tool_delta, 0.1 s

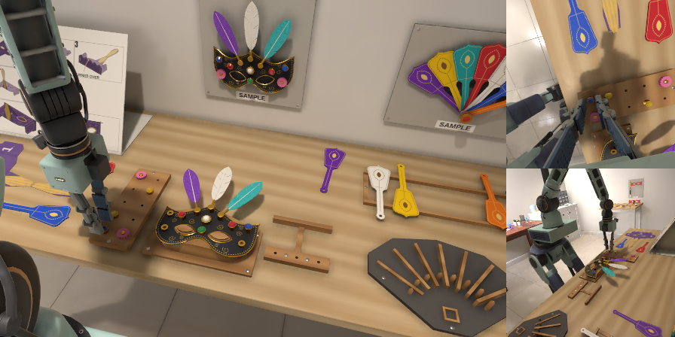R -291 565 462, 0 100 -1, 23 1 97, 23. Camera 615, 2 67 74, 100 -3 0

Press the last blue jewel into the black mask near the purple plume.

R500500502500500500500
